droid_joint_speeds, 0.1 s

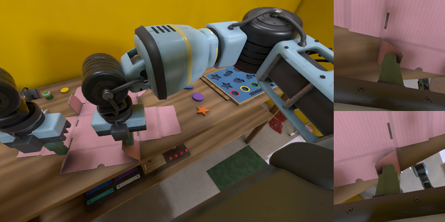R joints 134 17 -96 106 -82 84 -77, 441 -15 58, 0 -1 -100, -26 -97 0, 0. L joints 133 39 -97 110 96 -87 55, 488 162 58, 0 0 -100, -25 -97 0, 0. Torso joints 306. Base. Head -24 48. Camera 217 -32 404, 61 -27 -74, -41 -91 0

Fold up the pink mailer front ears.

[-0.16, -0.20, -0.10, -0.21, -0.16, -0.11, 0.00, 1.00, -0.12, -0.17, -0.12, 0.01, -0.15, 0.17, 0.18, 1.00, 0.000, 0.000, 0.000, 0.00, 0.00, 0.00]
